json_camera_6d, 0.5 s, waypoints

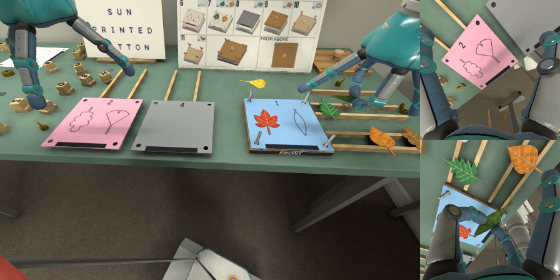R 252 -67 295, -3 63 77, -32 73 -61, 14, tips 0 -15 111, 88 0 115, 0 12 111, -88 0 116. L -218 -112 281, 0 64 77, 100 3 -2, 126, tips 0 85 115, 91 0 112, 0 -92 111, -91 0 112. Base. Head 25 50. Camera 1074, 0 -64 -77
{"right": {"position": [0.252, -0.067, 0.295], "rotation": [0.946, 0.270, -0.180, -0.322, 0.725, -0.609], "gripper": 0.014, "thumb": [0.000, -0.015, 0.111], "index": [0.088, 0.000, 0.115], "middle": [0.000, 0.012, 0.111], "ring": [-0.088, 0.000, 0.116]}, "left": {"position": [-0.218, -0.112, 0.281], "rotation": [0.042, -0.770, 0.636, 0.999, 0.034, -0.024], "gripper": 0.126, "thumb": [0.000, 0.085, 0.115], "index": [0.091, 0.000, 0.112], "middle": [0.000, -0.092, 0.111], "ring": [-0.091, 0.000, 0.112]}, "base": [0.000, 0.000, 0.000], "head": [0.438, 0.873]}

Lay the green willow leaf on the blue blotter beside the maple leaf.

{"right": {"position": [0.225, -0.077, 0.303], "rotation": [0.790, -0.461, 0.404, 0.613, 0.606, -0.506], "gripper": 0.010, "thumb": [0.000, -0.014, 0.110], "index": [0.088, 0.000, 0.115], "middle": [0.000, 0.010, 0.110], "ring": [-0.091, 0.000, 0.112]}, "left": {"position": [-0.218, -0.112, 0.281], "rotation": [0.042, -0.770, 0.637, 0.999, 0.034, -0.024], "gripper": 0.126, "thumb": [0.000, 0.081, 0.118], "index": [0.081, 0.000, 0.118], "middle": [0.000, -0.082, 0.117], "ring": [-0.081, 0.000, 0.118]}, "base": [0.000, 0.000, 0.000], "head": [0.435, 0.873]}
